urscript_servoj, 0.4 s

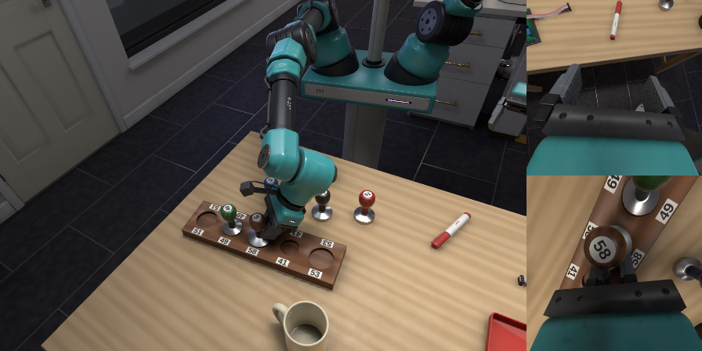R joints -11 76 34 125 -67 84, 862 -88 47, 32 -45 -84, -82 -57 0, 18. L joints 33 15 123 89 28 32, 481 403 157, 74 -30 -60, -43 -90 -8, 94. Camera 1308 152 716, -64 -33 -70, -38 92 -9
servoj([-0.1904, 1.3339, 0.5944, 2.1816, -1.1749, 1.4649]) # right
rq_move(207) # right
servoj([0.5825, 0.2670, 2.1513, 1.5483, 0.4894, 0.5543]) # left
rq_move(0) # left

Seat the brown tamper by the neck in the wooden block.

servoj([-0.1908, 1.3388, 0.5889, 2.1799, -1.1754, 1.4656]) # right
rq_move(169) # right
